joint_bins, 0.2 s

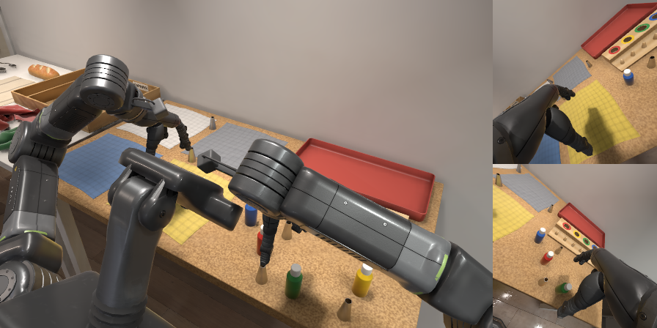R joints 151 35 -66 121 100 -110 87, 426 -100 948, 0 0 -100, 100 0 0, 96, tips 15 -11 124, 24 101 126, 6 105 125, -10 40 67, -22 39 60. L joints 140 49 -56 114 92 -115 63, 478 211 969, 0 0 -100, -100 0 0, 96, tips 15 12 123, 23 -106 124, 6 -106 125, -10 -40 67, -21 -38 61. Torso joints 37. Base. Camera 35 -262 1380, 71 43 -56, 54 -84 3

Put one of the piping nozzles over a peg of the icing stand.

132 130 119 126 126 138 119 204 128 133 128 128 122 128 128 122 128 128 128 128 128 128 128 128 128 128 128 128 128 128 255 128 128 128 128 128 128 128 128 128 128 128 128 128 128 128 128 128 128 128
